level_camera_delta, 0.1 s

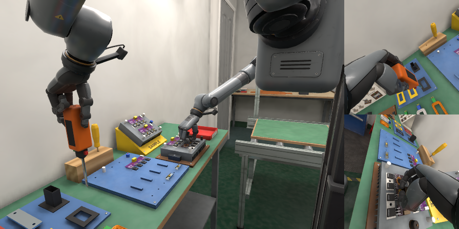R 72 369 916, -1 100 -1, -84 -1 -54, 0, tips 17 34 107, 25 53 109, 6 44 72, -13 40 64. L -235 124 468, 3 100 0, 89 -3 -45, 35, tips 15 -21 123, 26 -71 124, 6 -73 124, -14 -43 57. Base. Camera 414, -1 24 97, 100 2 0

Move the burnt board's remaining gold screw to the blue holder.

R500496500500495500500t500502499i500498499m500500498r500501498 L500499500500500500485t509449475i498528490m500527489r500500500
